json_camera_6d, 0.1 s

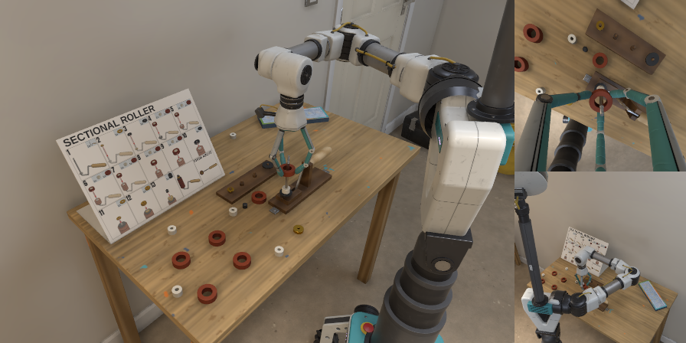R 85 -7 1097, -1 80 60, 68 -44 59, 40, tips 0 -25 198, 23 14 199, -23 14 199. Base. Camera 1555, 1 -80 -59
{"arm": {"position": [0.085, -0.007, 1.097], "rotation": [-0.736, -0.409, 0.539, 0.677, -0.435, 0.594], "gripper": 0.040, "thumb": [0.000, -0.025, 0.198], "index": [0.023, 0.014, 0.199], "middle": [-0.023, 0.014, 0.199]}, "base": [0.000, 0.000, 0.000]}

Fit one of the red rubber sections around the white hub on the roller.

{"arm": {"position": [0.085, 0.025, 1.121], "rotation": [-0.736, -0.410, 0.539, 0.677, -0.434, 0.595], "gripper": 0.025, "thumb": [0.000, -0.003, 0.191], "index": [-0.008, -0.003, 0.187], "middle": [0.008, -0.003, 0.187]}, "base": [0.000, 0.000, 0.000]}
